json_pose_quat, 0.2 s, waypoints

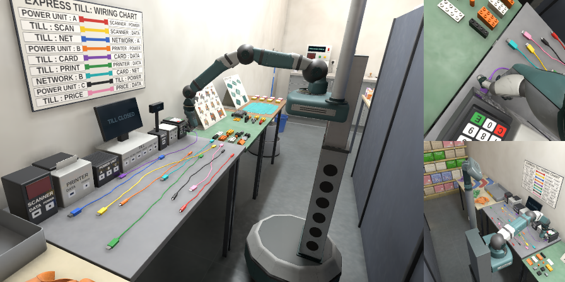R 699 132 846, 60 -5 -80, -79 6 -61, 0, tips 61 55 110, 21 44 120, 5 36 70. Base. Camera -40 1382 1343, 38 -85 -36, -90 -43 5
{"arm": {"position": [0.699, 0.132, 0.846], "rotation": [0.218, -0.642, 0.696, -0.235], "gripper": 0.000, "thumb": [0.061, 0.055, 0.110], "index": [0.021, 0.044, 0.120], "middle": [0.005, 0.036, 0.070]}, "base": [0.000, 0.000, 0.000]}

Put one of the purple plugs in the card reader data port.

{"arm": {"position": [0.698, 0.132, 0.846], "rotation": [0.218, -0.642, 0.697, -0.234], "thumb": [0.063, 0.055, 0.109]}}
